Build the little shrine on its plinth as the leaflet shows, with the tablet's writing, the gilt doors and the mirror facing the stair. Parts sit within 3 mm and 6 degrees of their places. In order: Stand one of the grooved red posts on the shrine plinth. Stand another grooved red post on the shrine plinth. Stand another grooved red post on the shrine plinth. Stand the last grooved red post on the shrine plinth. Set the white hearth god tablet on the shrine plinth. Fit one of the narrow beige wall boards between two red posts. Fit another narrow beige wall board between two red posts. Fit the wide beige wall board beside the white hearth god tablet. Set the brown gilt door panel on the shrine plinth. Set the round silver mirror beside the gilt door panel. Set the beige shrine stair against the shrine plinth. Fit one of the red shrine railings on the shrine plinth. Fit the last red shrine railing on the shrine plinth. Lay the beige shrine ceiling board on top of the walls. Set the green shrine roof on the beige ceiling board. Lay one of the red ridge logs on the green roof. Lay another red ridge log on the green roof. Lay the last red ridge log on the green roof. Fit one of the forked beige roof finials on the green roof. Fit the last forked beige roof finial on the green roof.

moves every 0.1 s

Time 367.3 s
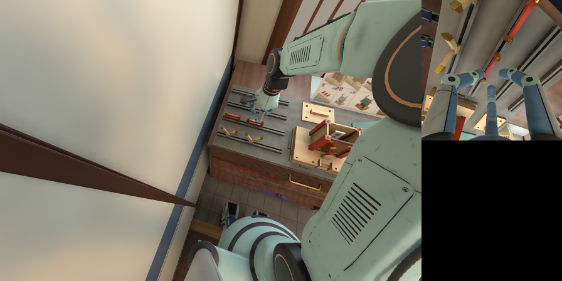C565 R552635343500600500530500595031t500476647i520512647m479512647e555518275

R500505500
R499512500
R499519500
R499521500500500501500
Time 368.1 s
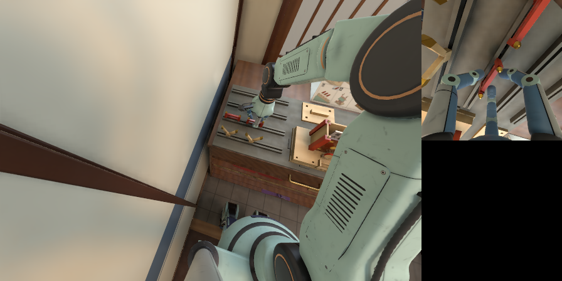C565 R551645343499600500530501595031t500476647i520512647m479512647e555522280

hold
Rt500505500i495497500m505497500
hold
Rt500505500i495497500m505497500
Rt500505500i495497500m505497500
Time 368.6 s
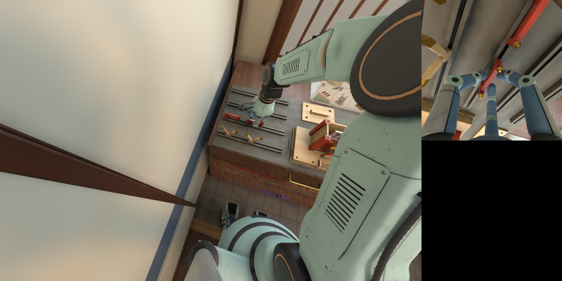C565 R551645343499600500530500595021t500481647i516509647m484509647e555522280

Rt500505500i495497500m505497500
Rt500505500i495497500m505497500
Rt500505500i495497499m505497499
Rt500500499i494497499m501499499
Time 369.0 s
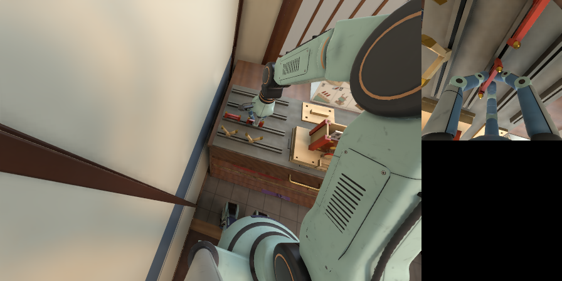C565 R551645343499600500530500595011t500486647i511507647m489507647e555522280

Rt500499499i494497499
Ri495496499
Rt500505498i496497497m505497498
Rt500512495i490493492m513493493
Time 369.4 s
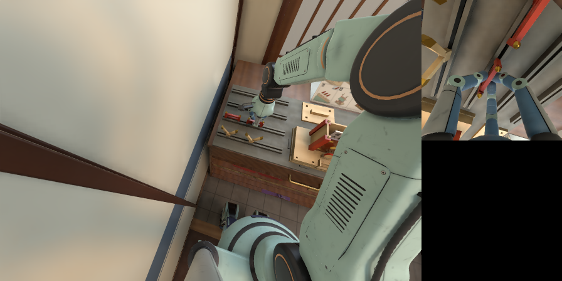C565 R551645343499600500530500595007t500484646i506505646m490506646e555522280

Rt500518492i484489487m519489488
Rt500517491i484488487m517489488
hold
Rm514490490
Rt500516492m516490489
Ri485489489
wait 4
R500499500
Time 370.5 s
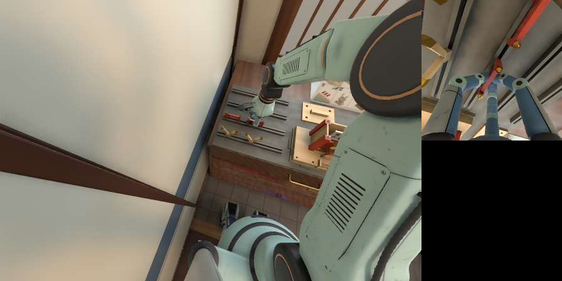C565 R551645343499600500530501595003t500486646i505505645m494505645e555522280

R500493500
R502486498
R512482489
R523482478499500500500
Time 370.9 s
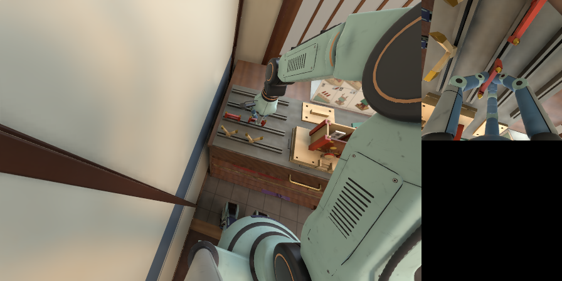C565 R553640341499600500530500595003t500487646i505505645m494505645e556519276

R530482471498500500500
R534481468
R535481467498500499500
R534481467497500499500
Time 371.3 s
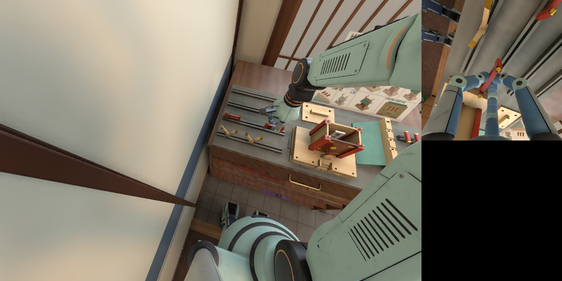C565 R568632328499600498530502595003t500487646i505505645m494505645e560511264

R535481467497500500500
R536481467
R535481467497500500500
R535483467t500516491i486489490
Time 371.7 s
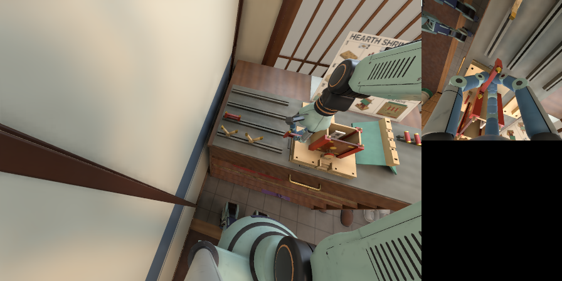C565 R583623314498600496530505595003t500487646i505505645m494505645e562506252

R534491469498500500500
R530503471498501501500
R522523479t500516492i484489488
R514538487
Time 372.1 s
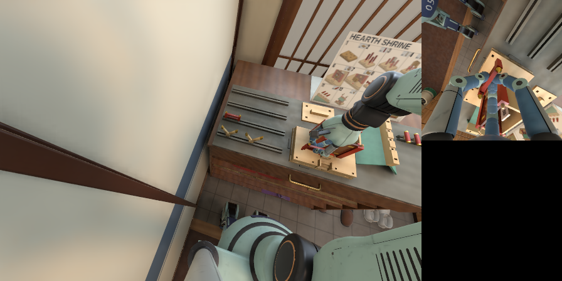C565 R596625302497600494531507595003t500487646i505505645m494505645e565505249

R507535494
R503524497499500499500
R501511498
hold
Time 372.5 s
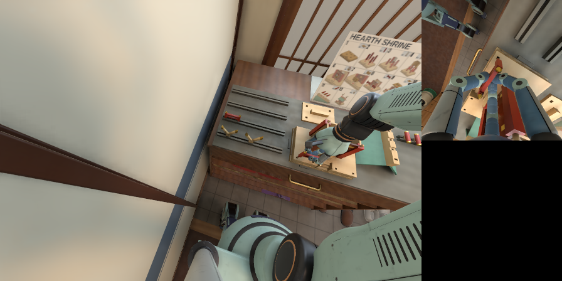C565 R598636300497600493531508595003t500487646i505505645m494505645e569508255

R500500500
hold
hold
R499502500
R499503500
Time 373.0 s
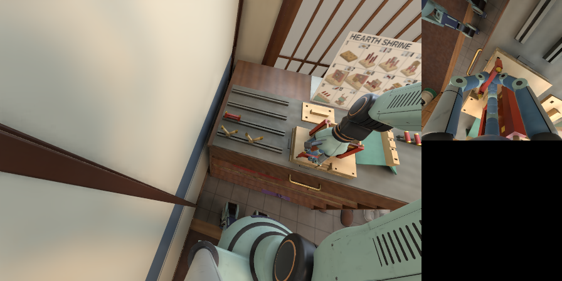C565 R598637300498600493531508595003t500487646i505505645m494505645e569508255

R499504500
R500505500
R500506500
R500507500
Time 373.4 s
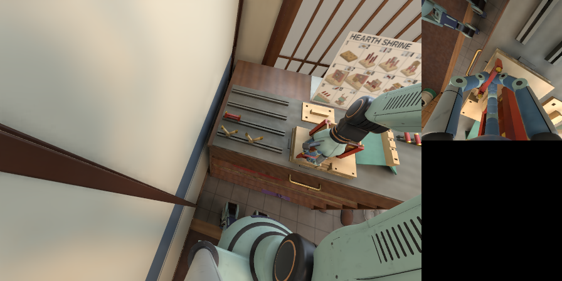C565 R598639300498600493531508595003t500487646i505505645m494505645e570509256

R500507500
R500505500501500499500
R500503500
hold
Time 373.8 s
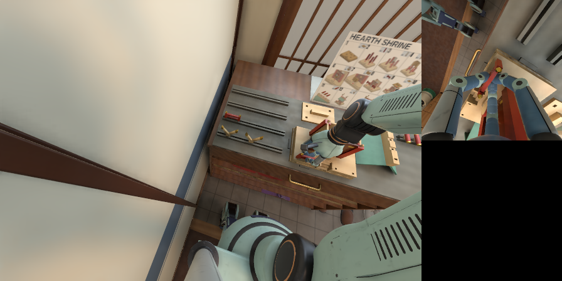C565 R598641300498600494531507595003t500487646i505505645m494505645e571510258

hold
Rt500512494i488491491m512492492
R500501500t500504498i496497497m504497497
Rt500499500i501501500m499501500
Rt500497500i503502500m497502500
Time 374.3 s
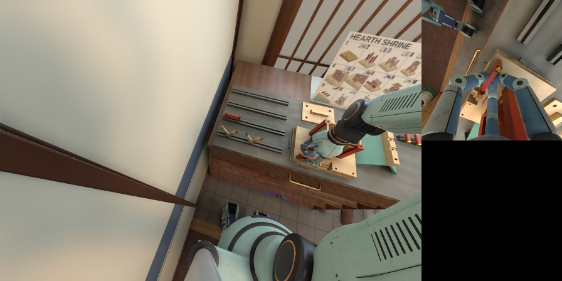C565 R598641300498600494531507595005t500485647i506506645m493506645e570510257

Rt500495500i504502500m496502500
Rt500489500i512505501m489505501
Rt500491500i512505501
Rt500496500i510504501m491504501
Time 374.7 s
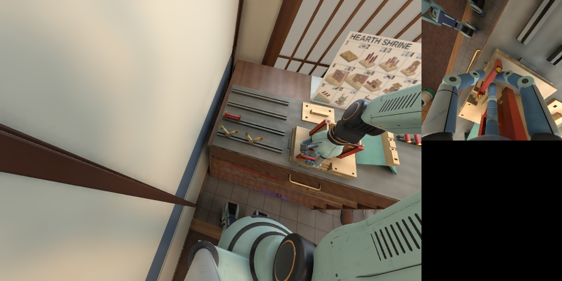C565 R598641300498600494531507595020t500478647i513509646m487509645e571510258

Rm495502501
hold
hold
R500499500i501500500
hold
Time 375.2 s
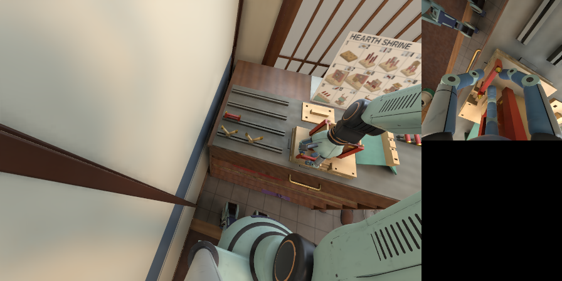C565 R598641300498600494531507595031t500476647i520512646m480512646e570510257

hold
R500498500
R500492500
R500482501
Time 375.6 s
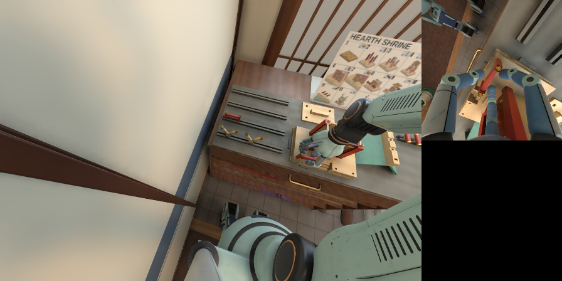C565 R598640299498600494531507595031t500476647i520512646m480512646e570509256

R496468504
R490458508
R480464515
R471477522
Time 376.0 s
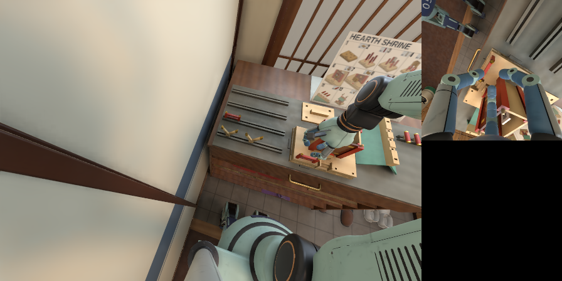C565 R593624304499600494531506595031t500476647i520512646m480512646e564505248

R463494528500499500500
R458505532
R457509532501500500500
R457510531502500500500
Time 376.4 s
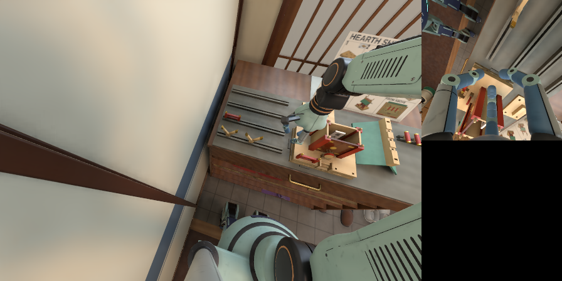C565 R575624316500600494530506595031t500476647i520512646m480512646e561506253

R456510531
R456510532502500501500
R456511533502500501500
R456511533502500501500
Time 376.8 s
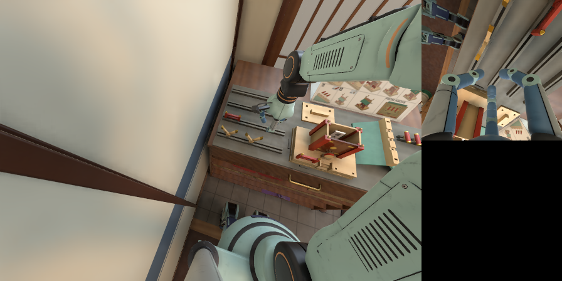C565 R556628330500600496530504595031t500476647i520512646m480512646e556511264

R455510533502500501500
R456510532503500501500
R456511532
R458510531502500501500
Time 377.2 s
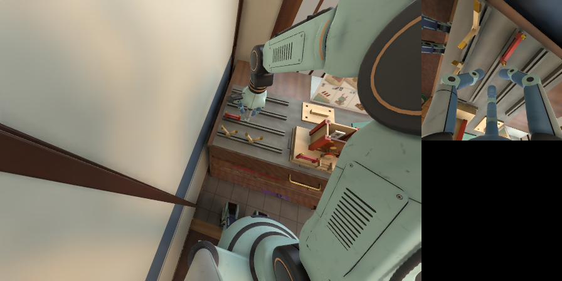C565 R537632344500600498530502595031t500476647i520512646m480512646e549518276

R468508524502500501500
R479506516
R490503507
R497501502501500500500
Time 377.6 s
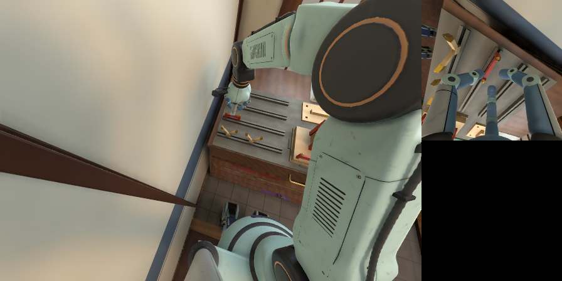C565 R526635351500600499530501595031t500476647i520512646m480512646e545523281

hold
hold
hold
R500505500
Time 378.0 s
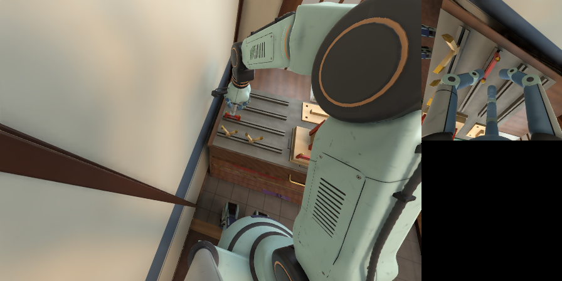C565 R526635351500600500530500595031t500476647i520512646m480512646e544523281

R500511500
R500518500
R500522500
R500518500
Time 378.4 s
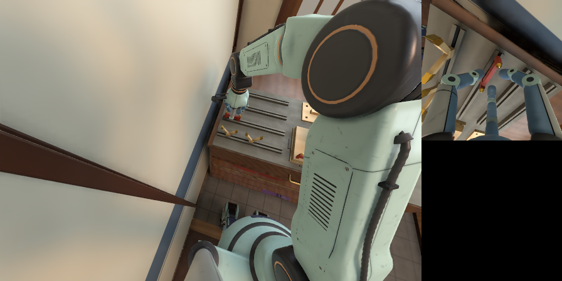C565 R526643351500600500530500595031t500476647i520512646m480512646e544526284

R500511500
R500505500
hold
hold
Rt500505500i496498500m504498500
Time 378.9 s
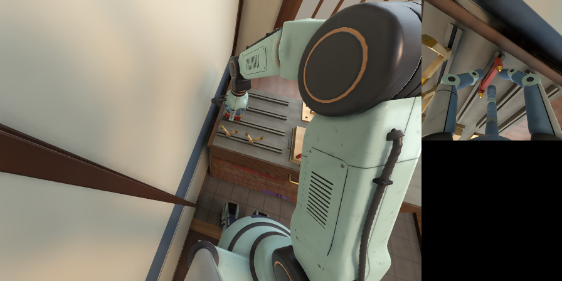C565 R526645351500600500530500595031t500476647i520512646m480512646e544527285

hold
Rt500505500m504497500
Rt500505500i496498500m504497500
Rt500505500i496498500m504497500
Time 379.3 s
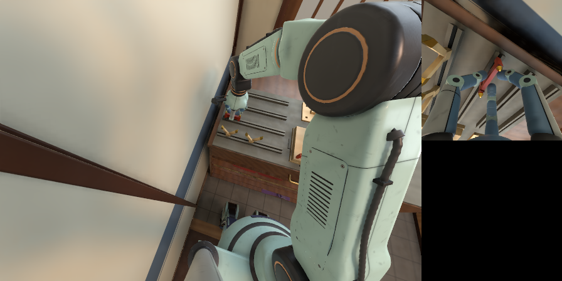C565 R526645351500600500530500595019t500483647i516509646m485509647e544527285

Rt500505500i496498500m504498500
Rt500505500i496497500m504498500
Rt500503500i496497500m504497500
Rt500500499i496497500m500499500
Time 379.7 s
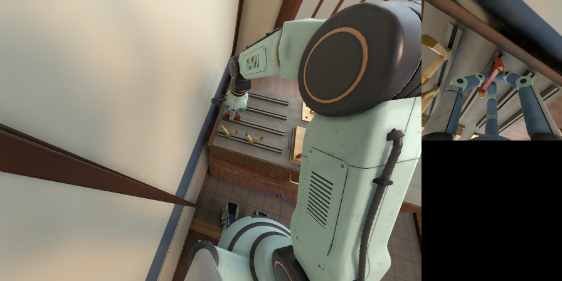C565 R526645351500600500530500595012t500486647i512508647m488507647e544527285

Ri495497499
R500501500t500500499i495497499
Ri499499499m501499499
Rt500508497i494495496m509495496
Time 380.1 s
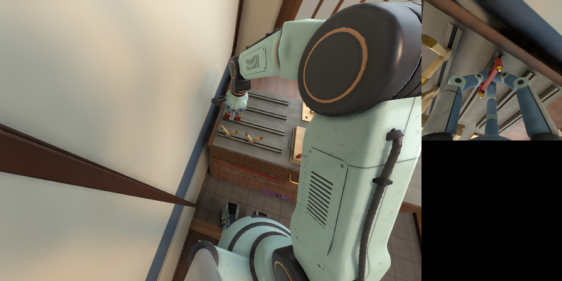C565 R526645351500600500530500595011t500485647i509506647m488507647e544527285

Rt500514494i487491491m516491491
Rt500517491i482488487m519488487
Rt500517491i485488489m514489490
hold
Ri487488490m512489491
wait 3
Ri487487490m512488491
hold
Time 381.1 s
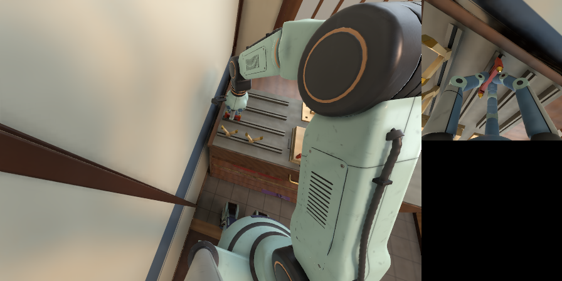C565 R526645351500600500530500595003t500487646i506505645m494505644e544527285

hold
R500496500i488486490m511488491
R500489500
R507484495
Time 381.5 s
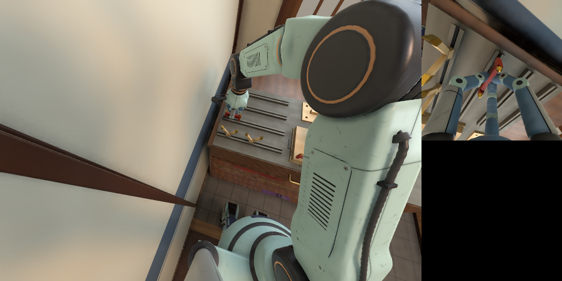C565 R526643351500600500530500595003t500486647i506505645m494505645e544526284

R521482487
R534481480499500500500t500518490i489486490m510488491
R541481476
R542481475498500499500
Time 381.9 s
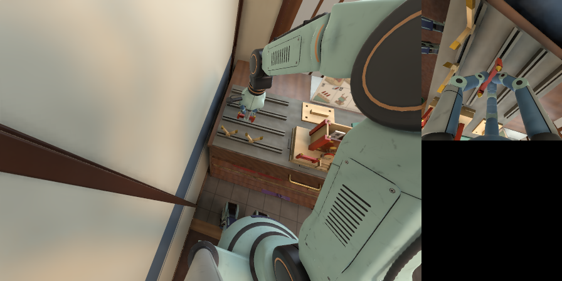C565 R541634342499600500530500595003t500486647i506504645m494504644e550518276

R543481475
R543481475498500499500i490486491m509488492
R542481475497500500500
R542481475
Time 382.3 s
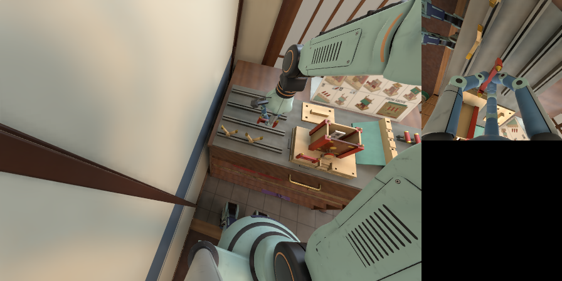C565 R560625331499600497530503595003t500486647i506504645m494504644e557511264

R543481474498500499500
R543481474498500499500
R543481475t500519489i491486491m508488493
R543482475498500500500
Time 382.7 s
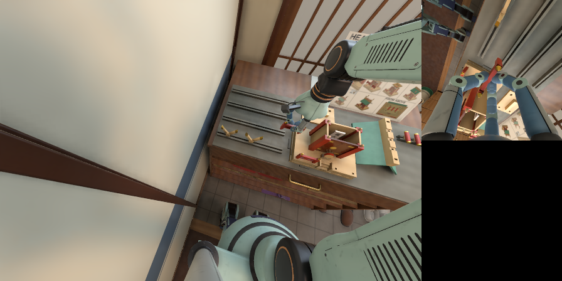C565 R579617320499600496530504595003t500486647i506504645m494504644e561506253

R543481475
R543484475
R543489475498500499500i492486492m507488493
R544497474
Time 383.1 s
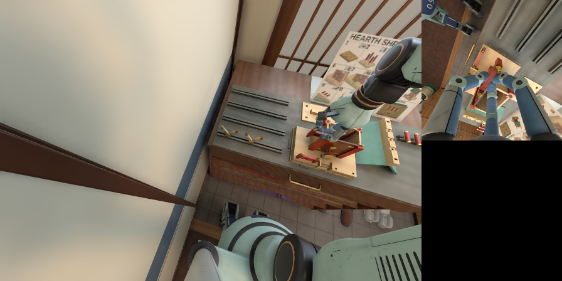C565 R596611311499600495530505595003t500486647i506504645m493504644e563504246

R545506474498500500500
R545511474
R545513474499500500500i493485492m506488494
R542517475
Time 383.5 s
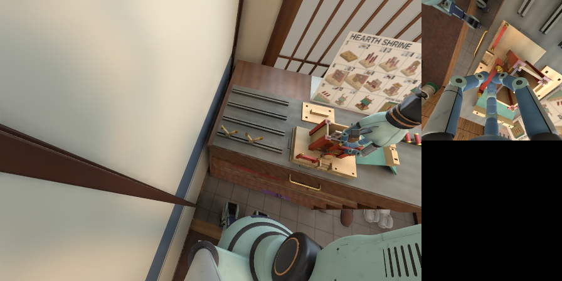C565 R618616298498600494530507595003t500485647i506503645m493504644e568505247

R540524478
R535532481
R530539483499500500500
R522537487t500520488i493486492m505487494
